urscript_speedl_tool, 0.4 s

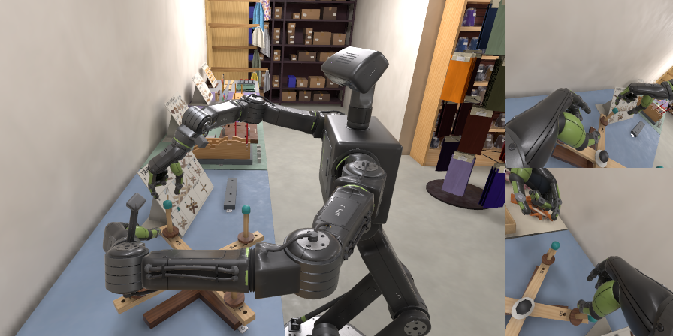R -237 450 805, 0 100 0, -90 0 -43, 26, tips 15 18 125, 15 75 125, 7 44 74, -10 40 66, -22 39 59. L -237 433 607, 28 43 86, 95 -1 -30, 24, tips 15 -19 125, 15 -74 126, 6 -43 74, -10 -40 66, -21 -39 60. Base. Camera 772, 1 42 91, 100 -1 0

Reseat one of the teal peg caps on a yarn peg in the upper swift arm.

speedl(in_tool([0.002, -0.003, -0.002, 0.00, 0.00, 0.00]), a=5) # right
rq_move(187) # right
set_thumb([0.000, 0.000, 0.000]) # right
set_index([0.000, 0.000, 0.000]) # right
set_middle([0.000, 0.000, 0.000]) # right
set_ring([0.000, 0.000, 0.000]) # right
set_little([0.000, 0.000, 0.000]) # right
speedl(in_tool([0.002, 0.004, 0.000, 0.00, 0.00, 0.00]), a=5) # left
rq_move(191) # left
set_thumb([0.000, 0.000, 0.000]) # left
set_index([0.000, 0.000, 0.000]) # left
set_middle([0.000, 0.000, 0.000]) # left
set_ring([0.000, 0.000, 0.000]) # left
set_little([0.000, 0.000, 0.000]) # left
set_base([0.150, 0.177, 0.297])
